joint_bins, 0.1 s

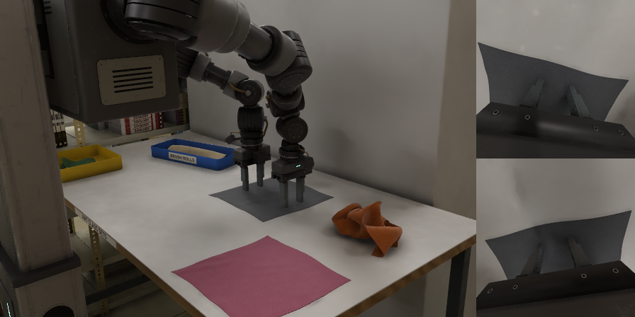R joints 73 -14 -126 40 -56 12 63, 564 -9 16, 0 0 -100, -100 1 0, 47. L joints 70 13 -106 59 -63 -6 46, 569 169 14, 0 0 -100, 100 -2 0, 46. Torso joints 857. Base. Camera -288 -893 514, 58 76 -29, 79 -61 -4

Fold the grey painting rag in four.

127 127 127 125 128 129 127 108 128 128 128 127 128 128 127 106 128 128 128 128
